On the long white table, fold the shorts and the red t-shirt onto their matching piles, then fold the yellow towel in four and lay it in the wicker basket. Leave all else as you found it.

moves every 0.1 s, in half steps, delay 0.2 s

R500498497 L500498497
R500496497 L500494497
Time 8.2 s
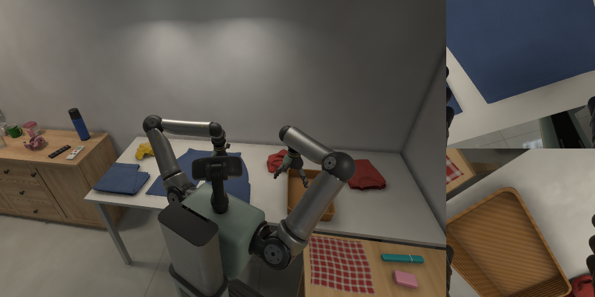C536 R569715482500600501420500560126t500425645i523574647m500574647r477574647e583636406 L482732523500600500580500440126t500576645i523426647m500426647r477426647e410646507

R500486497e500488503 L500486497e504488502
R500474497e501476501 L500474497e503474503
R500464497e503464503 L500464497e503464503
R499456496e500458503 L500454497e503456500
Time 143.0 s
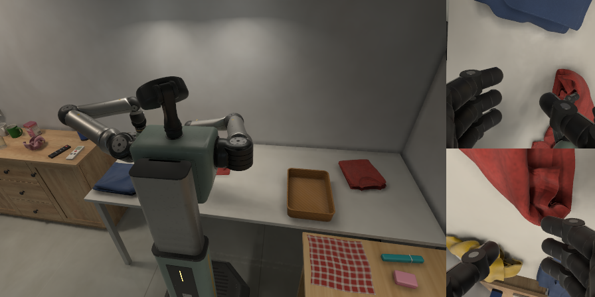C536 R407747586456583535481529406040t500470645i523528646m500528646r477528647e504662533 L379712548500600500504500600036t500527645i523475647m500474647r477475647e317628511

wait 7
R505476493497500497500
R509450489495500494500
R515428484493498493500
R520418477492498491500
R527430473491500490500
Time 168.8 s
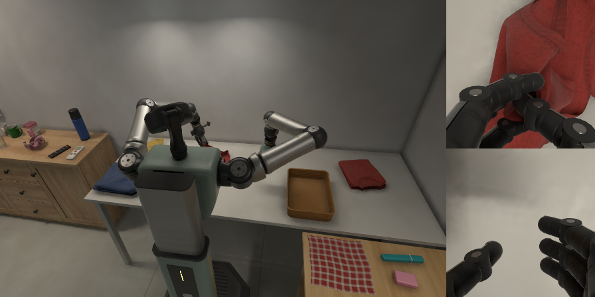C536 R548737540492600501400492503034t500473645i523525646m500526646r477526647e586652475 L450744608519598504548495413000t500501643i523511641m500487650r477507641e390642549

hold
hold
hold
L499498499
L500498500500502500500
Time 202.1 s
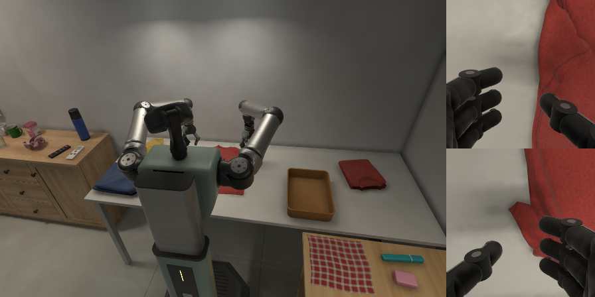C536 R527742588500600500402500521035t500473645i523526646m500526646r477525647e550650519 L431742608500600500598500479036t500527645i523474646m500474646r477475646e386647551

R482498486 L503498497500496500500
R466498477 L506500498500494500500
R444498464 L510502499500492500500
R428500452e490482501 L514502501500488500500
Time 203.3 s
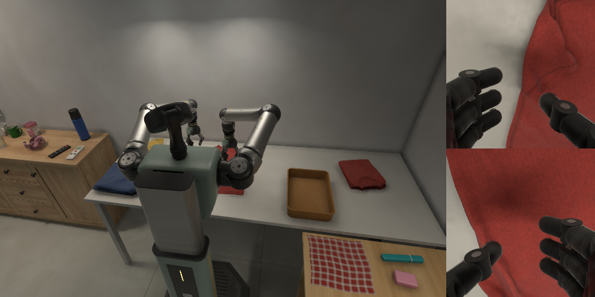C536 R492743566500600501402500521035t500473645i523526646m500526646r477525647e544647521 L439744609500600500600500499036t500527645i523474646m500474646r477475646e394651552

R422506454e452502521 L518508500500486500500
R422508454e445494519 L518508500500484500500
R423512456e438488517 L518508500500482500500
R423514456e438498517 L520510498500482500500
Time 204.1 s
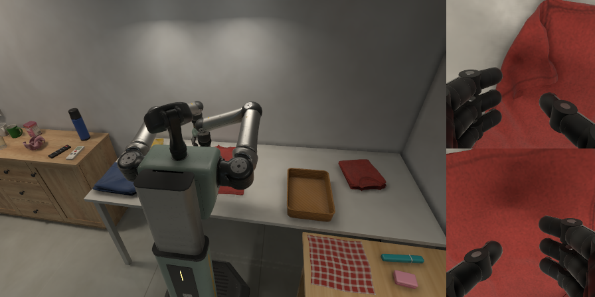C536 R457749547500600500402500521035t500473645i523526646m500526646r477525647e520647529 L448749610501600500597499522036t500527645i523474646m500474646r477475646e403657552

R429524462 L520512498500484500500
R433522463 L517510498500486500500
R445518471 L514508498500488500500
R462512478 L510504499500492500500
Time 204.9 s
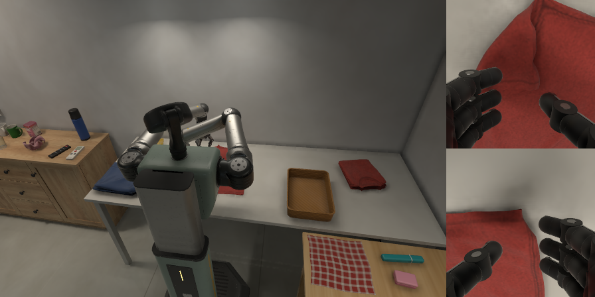C536 R434757535500600500402500521035t500473645i523526646m500526646r477525647e501655532 L454753611500600500592500539036t500527645i523474646m500474646r477475646e411662552

hold
hold
L500498494
R501498499
hold
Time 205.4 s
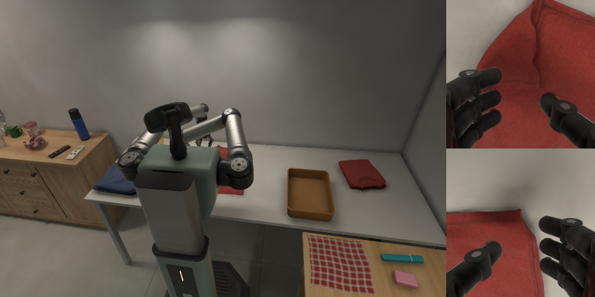C536 R434757535500600500402500521035t500473645i523526646m500526646r477525647e501655532 L454753611500600500592500539036t500527645i523474646m500474646r477475646e411662552

hold
R503504497500496500500e496496498 L502506496500496500500
R502510496500494500500 L504516496500490500500
R500518494500490500500 L506528495500486500500
R502526493500486500500 L506534495501482501500
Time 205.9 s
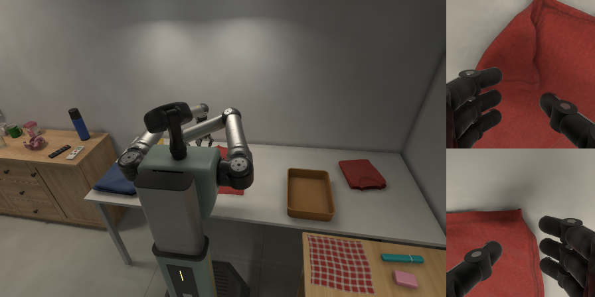C536 R434757535500600500402500519035t500473645i523526646m500526646r477525647e500654532 L454754611500600500591500541036t500527645i523474646m500474646r477475646e411664552

R500530494500484500500 L506538495501482501500
R499530496500488500500 L504534496500486500500
R502530496500492500500 L502532496500490500500
R501530499 L500528497
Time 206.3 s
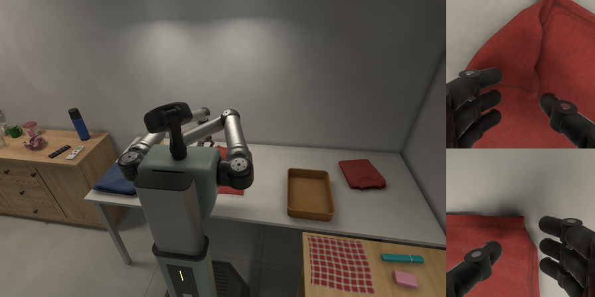C536 R434763534500600500400500509035t500473645i523526646m500526646r477525647e499658532 L456762610500600500585500552036t500527645i523474646m500474646r477475646e414670551

R501526499 L499524496
R500518497 L499516496
R500510497 L499508496
hold
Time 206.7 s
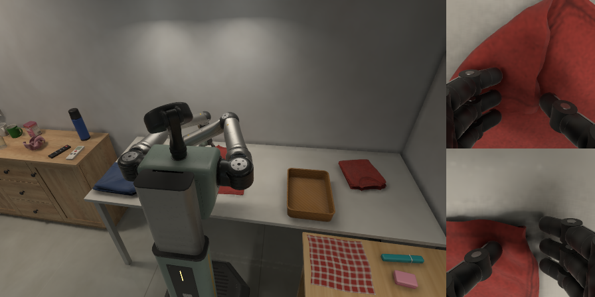C536 R434770534500600500400500507035t500473645i523526646m500526646r477525647e498662533 L456768610500600500584500555036t500527645i523474646m500474646r477475646e415673551

hold
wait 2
Rt500502500i500498500m500498500r500498500 Lt500498500i500502500m500502500r500501500
Rt500504500i500496500m500495500r500495500 L499500496t500496500i500505500m500505500r500504500
Ri500496500 Lt500496500
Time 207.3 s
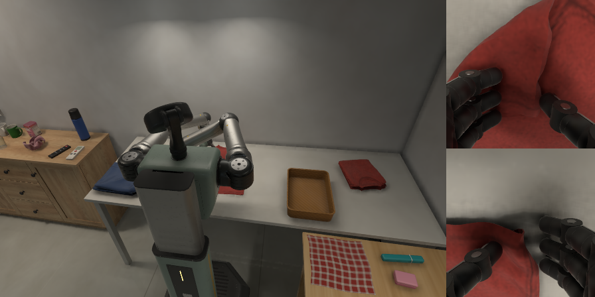C536 R434770534500600500400500507035t500473645i523526646m500526646r477525647e497662533 L456769610500600500584500555036t500527645i523474646m500474646r477475646e415674551

Rt500504500i500496500m500495500r500495500 Lt500496500i500505500m500505500r500504500
Rt500504500i500496500m500495500r500495500 Lt500496500i500505500m500505500r500504500
Rt500504500i500496500m500495500r500495500 Lt500496500i500505500m500505500r500504500
Rt500504500i500496500m500495500r500495500 Lt500496500i500505500m500505500r500504500
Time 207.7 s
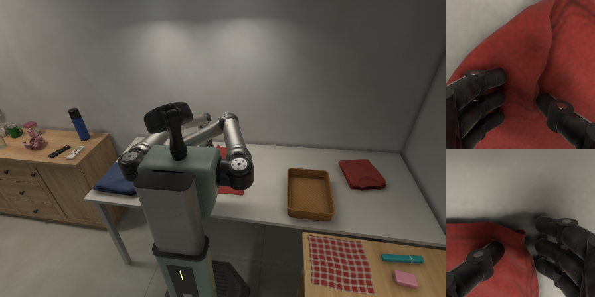C536 R434770534501600500400501507027t500476645i523521646m500520646r477520647e497662533 L456769610500600500584500555026t500523645i523480646m500479646r477479646e415674551

R500502497t500504500i500496500m500495500r500495500 Lt500496500i500505500m500505500r500504500
Rt500504500i500496500m500495500r500495500 Lt500496500i500505500m500505500r500504500
Rt500504500i500496500m500495500r500495500 Lt500496500i500505500m500505500r500504500
Rt500504500i500496500m500495500r500495500 Lt500496500i500505500m500505500r500504500
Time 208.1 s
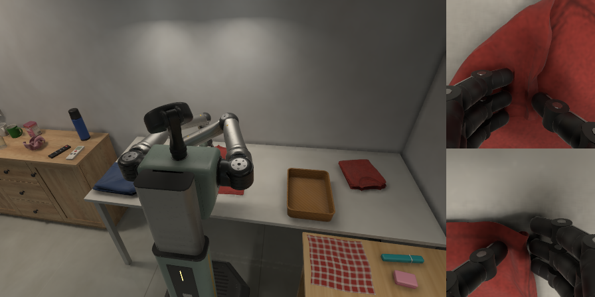C536 R434770534500600500400500507017t500479644i523517646m500514647r477514647e498662533 L456769610500600500584500555016t500519645i523485647m500485647r477484646e415674551

Ri500496500m500495500r500495500 Lt500496500i500505500m500505500r500504500
Rt500504500i500496500m500495500r500495500 Lt500496500i500505500m500505500r500504500
Ri500496500m500495500r500495500 Lt500496500i500505500m500505500r500504500
Rt500504501i500496500m500495500r500494500 Lt500496500i500505500m500505500r500504500
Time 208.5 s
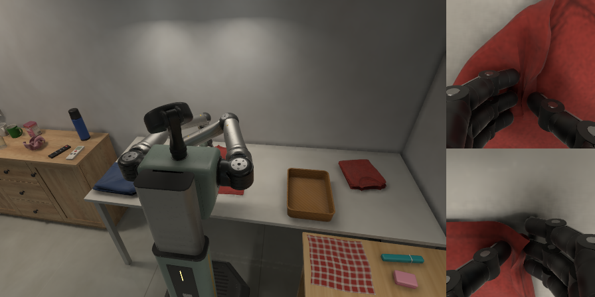C536 R434770534500600500400500507008t500482644i523512646m500509647r477508647e498662533 L456769610500600500584500555006t500514645i523491647m500491647r477488646e415674551

Ri500495500m500494500r500494500 Lt500496501i500506500m500505500r500504501
Rt500499500i500495500m500494499 Lt500495500m500506499r500504500
Ri500495500m500495499 Lt500494499i500504499m500506499r500505500
Ri500495500 Lt500497499m500503499r500505500
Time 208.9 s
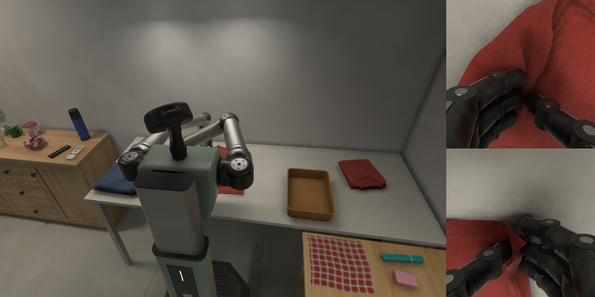C536 R434770534500600500400500507002t500484645i523507647m500505648r477502647e498662533 L456769610500600500584500555000t500512646i523497647m500494648r477493647e415674551

Ri500498500m500498499 Lr500505500
Rt500509497i500497498m500494497r500495497 Lt500492497i500502499m500507497r500502499
Rt500517493i500494496m500490495r500491495 Lt500484492i500507497m500512495r500505497
Rt500523490i500491495m500487494r500488494 Lt500476487i500511495m500516493r500508495
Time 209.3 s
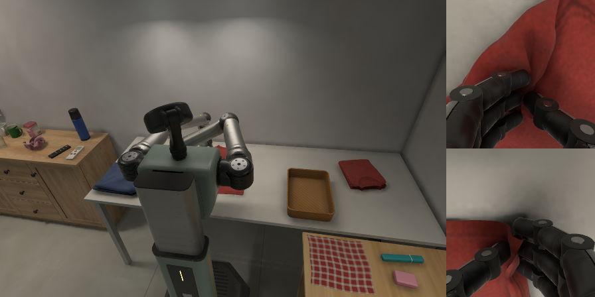C536 R434770534500600500400500507001t500483644i523502647m500502647r477501647e498662533 L455769610500600500584500555000t500512646i523499646m500494648r477498647e415674551

Rm500486493 Lt500474486i500510495m500517492r500508495
Rt500521490
R500500497 L499496496t500477487r500502499
R500496497r500498499 L500492497m500520491
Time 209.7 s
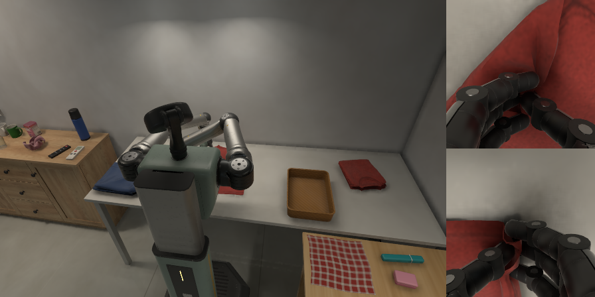C536 R434770534500600500400500507000t500487644i523494642m500504647r477491642e498662533 L456769610500600500584500555000t500508645i523509642m500491649r477506642e415674551

R500492497 L500486497
R502488496m500482492 L499484496
R504484496i500499500 L498480494
R503482497 L500478494
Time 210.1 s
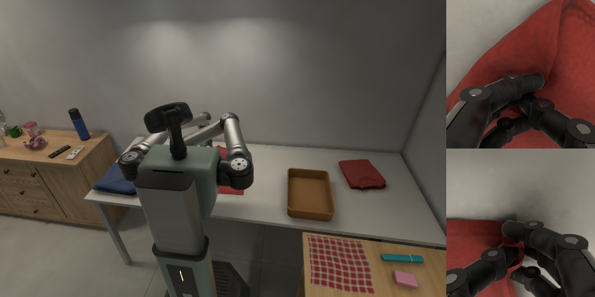C536 R434769534500600500400500507000t500490643i523493641m500507648r477490642e498661533 L456767610500600500584500555000t500507645i523511641m500491649r477507641e415672551

R503482497m500480491 L500476494
R504484499t500516492 L499476496
R503488497 L499480496
hold
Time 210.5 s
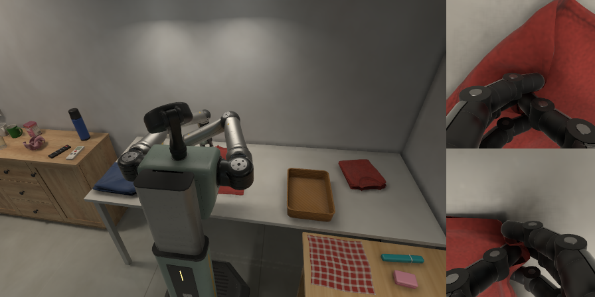C536 R435766534500600500400500507000t500492642i523493641m500508649r477490642e500659533 L456763610500600500584500555000t500507645i523511641m500491649r477507641e414669551

R500496497i500499500 L499496496
R501498499
hold
hold
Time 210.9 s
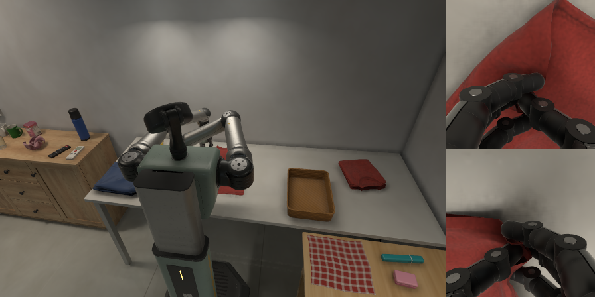C536 R435764533500600500400500507000t500493642i523492641m500509650r477490642e500658533 L456761610500600500584500555000t500507645i523511641m500491649r477507641e414668551

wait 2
R503494497503502503500 L500488497503500497500
R507488496502502509500 L502476496507500496500
R513482494503502513500 L504466496509500495500
R519480491503502516500e560492498 L510460494510500494500
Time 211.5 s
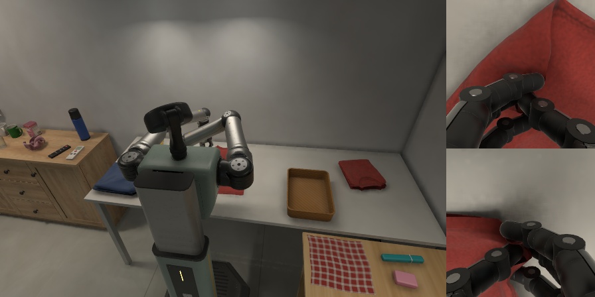C536 R436764533498600501400498507000t500493642i523492641m500509650r477490642e503658533 L456760610501600501584498555000t500507645i523511641m500491649r477507641e410666552

R523482490502502517500e568494496 L516464494512500492500
R523486490503502519500e574500493 L519472494512500492500
R526488490504502520500 L526478493512500492500
R529490490504502520500 L535482491510500491500
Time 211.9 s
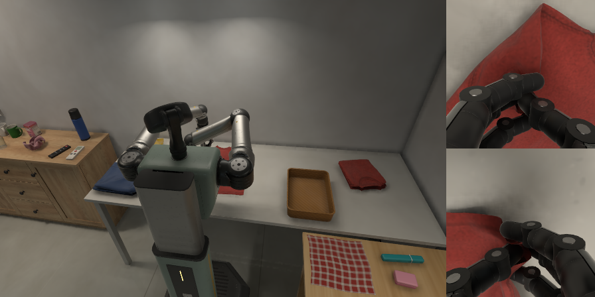C536 R439760532486599503401486509000t500493642i523492641m500509650r477490642e517657532 L458753610506599510583490554000t500507645i523511641m500491649r477507641e401661553

R532494491503502521500 L539488490510500491500
R532498491502502520500 L542494490509500492500
R529502490502502517500 L539502490507500493500
R527504492503502516500 L537510491507500493500
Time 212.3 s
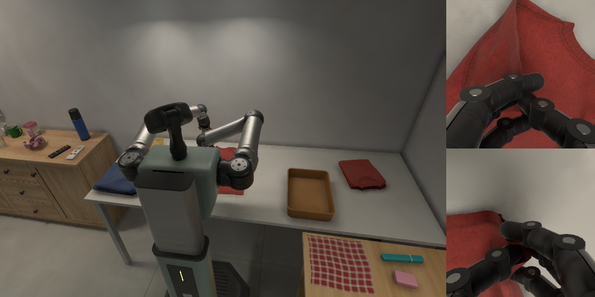C536 R445759531471596506405471510000t500494642i523492641m500509650r477490642e536660528 L466749609512598517582480553000t500507645i523511641m500491649r477507641e399661553

R524508494503500516500 L533518492507500493500
R522510494502500517500 L533522492505502493500
R522512494502502517500 L530522492503500495500
R520512493503502516500 L529524493504500496500
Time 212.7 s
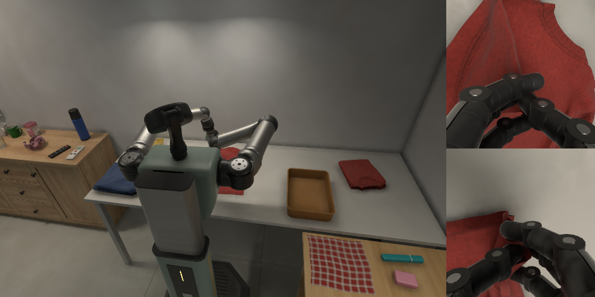C536 R451760530460591508409459509000t500494642i523492641m500509650r477490642e550666522 L474753607517596522581474552000t500507645i523511641m500491649r477507641e401664554

R516512494503500513500 L526526493
R514514495503500513500e543524470 L524530494501500499500
R513516497503500513500 L520530496
R511514498502500511500 L517528495
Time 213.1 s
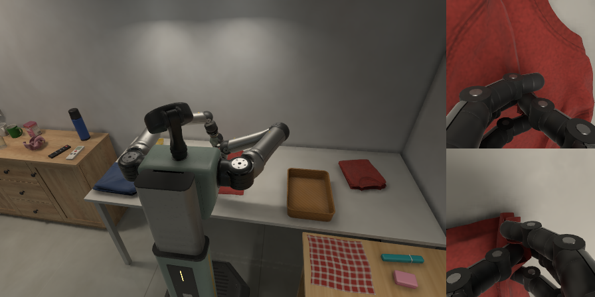C536 R455763529450586510415449509000t500494642i523492641m500509650r477490642e561673515 L481758606519595524581471551000t500507645i523511641m500491649r477507641e406668553

R509512498501500510500 L512524495
R506508498501500507500 L507516496
R502506496 L501506499
hold
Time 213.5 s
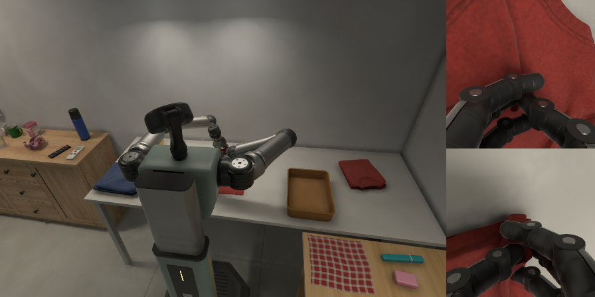C536 R458766529443581512419442508000t500494642i523492641m500509650r477490642e567677509 L485765606519595524581471551000t500507645i523511641m500491649r477507641e409672553

L497500497
hold
hold
R499498499
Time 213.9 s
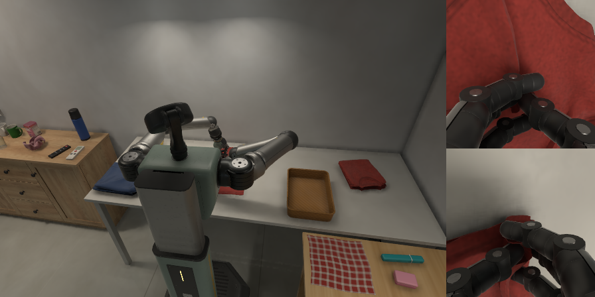C536 R458766528442581512419441508000t500494642i523492641m500509650r477490642e567678509 L485765606519595524581471551000t500507645i523511641m500491649r477507641e410672553

R497498500 L497498500
R494498500
hold
hold
hold
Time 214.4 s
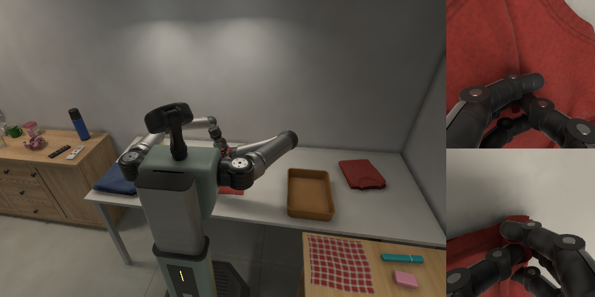C536 R457766529442581512419441508000t500494642i523492641m500509650r477490642e567678509 L485765606519595524581471551000t500507645i523511641m500491649r477507641e410672553

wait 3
L504500499
R499500496 L511500498
R499502496 L516502497
L513502497
L506500498
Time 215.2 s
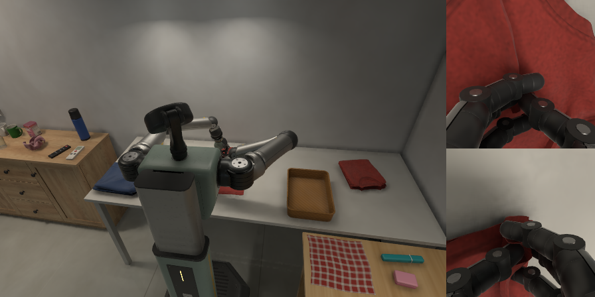C536 R457767528442581512419441508000t500494642i523492641m500509650r477490642e567678509 L487766606519595524581471551000t500507645i523511641m500491649r477507641e412673552

hold
L499498499
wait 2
Rt500510494i500504501m500483491r500503500 Lt500484490i500495502m500516493r500496501
R499496499t500497500i500516504m500498496r500515503 Lt500499497i500482505m500502497r500484504
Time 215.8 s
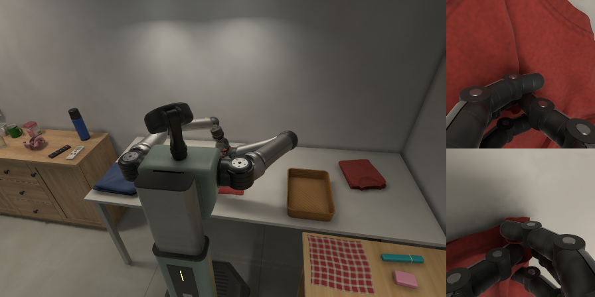C536 R457767528442581512419441508000t500494642i523492641m500509650r477490642e567678509 L488766606519595524581471551000t500507645i523511641m500491649r477507641e414673552

Rt500485503i500525505m500512498r500528505 Lt500514500i500476505m500490498r500479505
Rt500482504m500512498r500523504 Lt500518501i500474504m500487499r500476504
Rt500484503i500517502m500512498r500516502 Lt500518502i500481502m500487500r500483502
Rt500491502m500506499r500510501 Lt500510501i500488501m500493500
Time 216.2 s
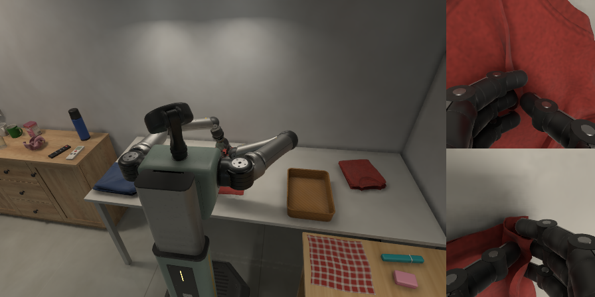C536 R457766528442581512419441508014t500484644i523512646m500517648r477512646e567678509 L488766606519595524581471551014t500515644i523489646m500484647r477487646e414673552

Rt500496500 Lt500504500
Rt500499500
L497498497
hold
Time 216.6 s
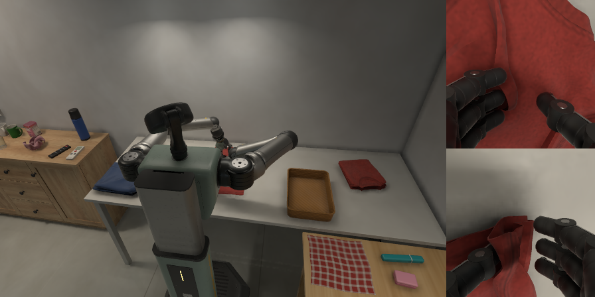C536 R457766528442581512419441508028t500476645i523522647m500522646r477521647e567678509 L488766606519595524581471551030t500525645i523477647m500477647r477477647e414673552

hold
R516494494500500497500 L504484499
R535488491499500493500 L507468499500498500500
R547476490499500487500 L503452492496488501500
R552468492498498483500 L494444487492476499500
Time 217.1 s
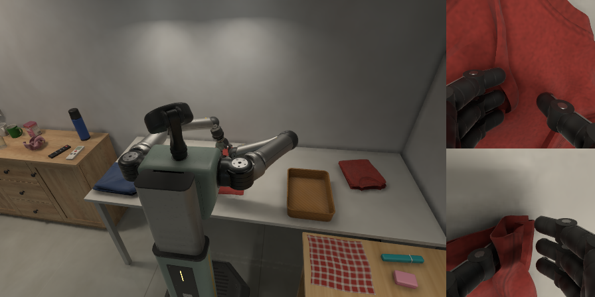C536 R460766528444582512418443509028t500476645i523522647m500522646r477522647e569676507 L489764606519595524581470551030t500525645i523477647m500477647r477477647e414671551

R550462499497498481500e502440493 L486442481492470499500
R547462501496498480500e499442496 L479452473490468501500
R552466505497496481500e507450486 L478464472490468501500
R561472505498496483500 L476476470490468501500e494482500
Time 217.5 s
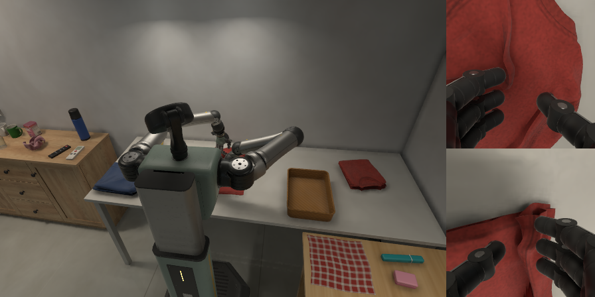C536 R472759527454588510412453509028t500476645i523522647m500522646r477522647e572665504 L488753603515596522570474566030t500525645i523477647m500477647r477477647e413666551

R567474510498496486500 L477484467492468499500e487478501
R574474515498494486500 L474484464492466499500e482474500
R578476519498494486500 L470486463492466499500e480480502
R582476524498496486500 L467486460492466499500e480480502
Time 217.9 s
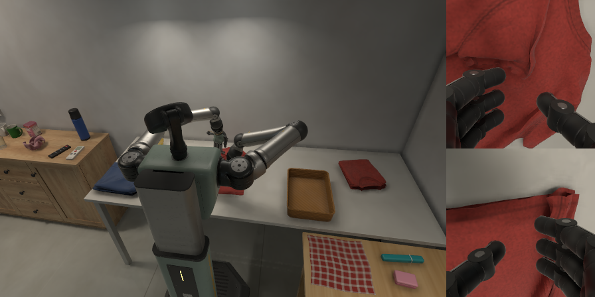C536 R486753529464593507407463506028t500476645i523522647m500522646r477522647e576657497 L483748596510598519551478583030t500525645i523477647m500477647r477477647e410661552

R582476526498496486500 L467488460492466499500e482478500
R582478529498494486500 L469490458492468499500e480476499
R577482533499494487500 L469492458492468499500e482474497
R571484538499494487500 L469492456492466499500e482476497
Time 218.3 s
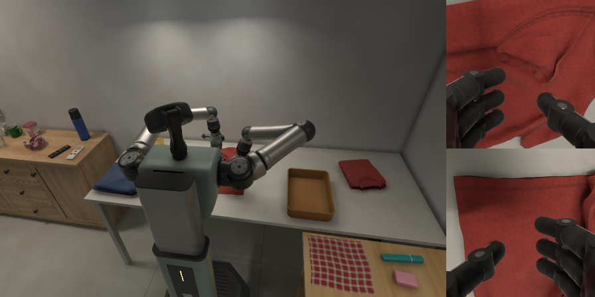C536 R505748534473596505404473503028t500476645i523522647m500522646r477522647e580653489 L476746588506599516528483595030t500525645i523477647m500477647r477477647e404655552

R563486541500494484500 L473492454492466499500e486476496
R550488541500496484500 L476496455490468501500e489480496
R536490543498496486500 L480496456492468499500e492484497
R527494546499494487500 L483498454492466499500e493482495
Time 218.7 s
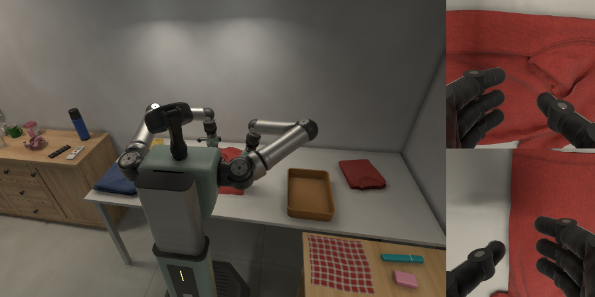C536 R520745543482598503402482499028t500476645i523522647m500522646r477522647e579649489 L470744579503599511503489599030t500525645i523477647m500477647r477477647e400650551

R517498549499494490500 L490498453494466500500e500482494
R511500552501494492500 L498500449494466500500e503492497
R508502557500494494500 L508502445494466500500
R506504561500494494500 L513504443496466498500e517500498
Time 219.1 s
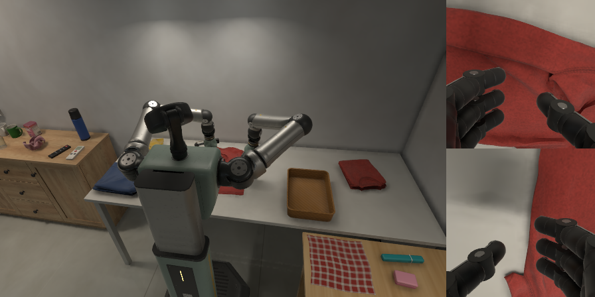C536 R526744553490600501401490495028t500476645i523522647m500522646r477522647e573647497 L468744569501600507478493597030t500525645i523477647m500477647r477477647e398646550

R506504564500494494500 L521504442497466500500e526490493
R506506564500494494500 L525504441497466500500e530496495
R505506563502494496500 L529508439496466498500
R503508561502494496500 L532510440496466498500
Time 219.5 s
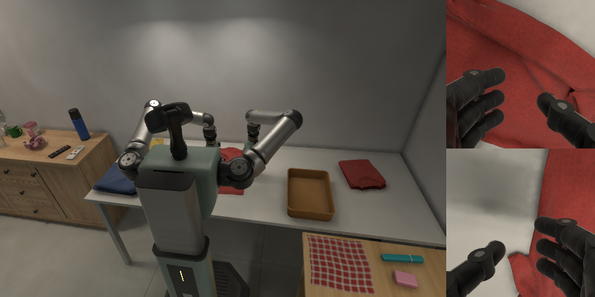C536 R528746567494600500401494490028t500476645i523522647m500522646r477522647e564647507 L471745556500600505453496588030t500525645i523477647m500477647r477477647e403645549

R502508557500494494500 L536508441494466500500e546514494
R501508552500494494500 L539508444496466501500e550498488
R499508544500494494500 L540508449497466500500e548502487
R496506538502494496500 L541510450497466497500e545516490
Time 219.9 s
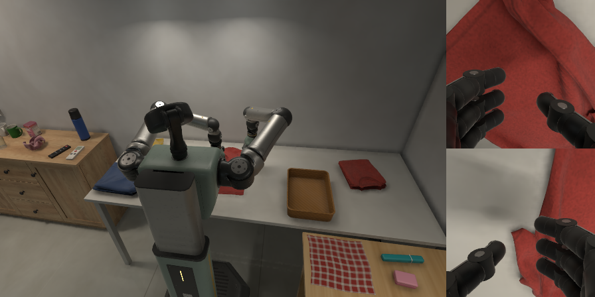C536 R529748581497600500401497486028t500476645i523522647m500522646r477522647e554649516 L479748544499600501432498573030t500525645i523477647m500477647r477477647e413647548

R494506532502496496500 L543512452499466499500
R493506528501496499500 L545514455500466500500
R490508525500496500500e472528522 L552516456499466499500
R490508522500496500500 L556518458499466499500
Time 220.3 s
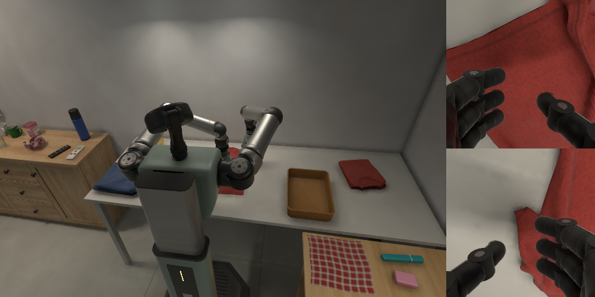C536 R529750589500600500402500482028t500476645i523522647m500522646r477522647e546651521 L489750533499600501416499553030t500525645i523477647m500477647r477477647e423651545

R487508519501496499500 L555520462500468500500
R486506515501496499500 L553518464500470500500
R487504509 L544514472500478500500
R490502506 L531510481501484499500
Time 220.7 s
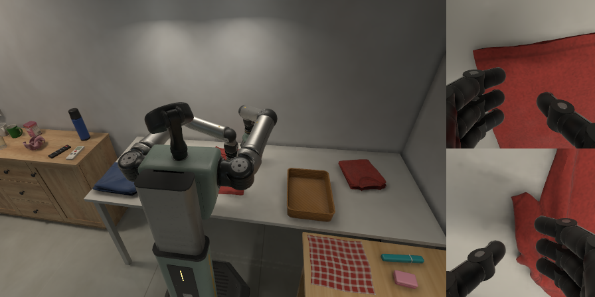C536 R527752594500600500402500479028t500476645i523522647m500522646r477522647e541655525 L501755525499600500405499531030t500525645i523477647m500477647r477477647e436657540

R493502501 L515506490
L503500495499498499500
hold
hold
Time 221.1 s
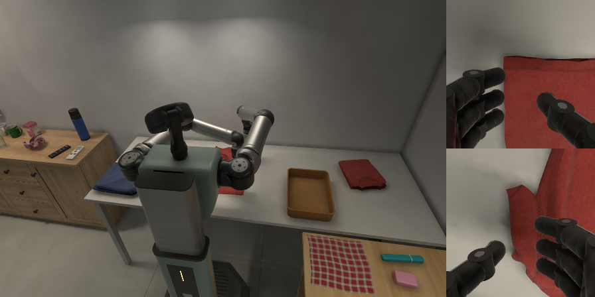C536 R525753596500600500402500478028t500476645i523522647m500522646r477522647e540656526 L507757521500600500402499521030t500525645i523477647m500477647r477477647e440660538

R498504504 L501504499
R498510510 L503510497501498499500
R496520514500502500500 L504516496
R495524518500504500500 L506522498500496500500
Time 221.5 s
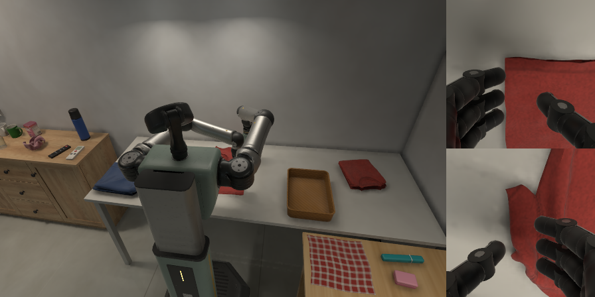C536 R525754596500600500402500478028t500476645i523522647m500522646r477522647e538657526 L508758521500600500402500521030t500525645i523477647m500477647r477477647e441661538

R496528514500506500500 L506526498
R497528508501506499500 L503526497500498500500
R497530503 L502524496
R497530500e485538508 L499526496500498500500e506512495
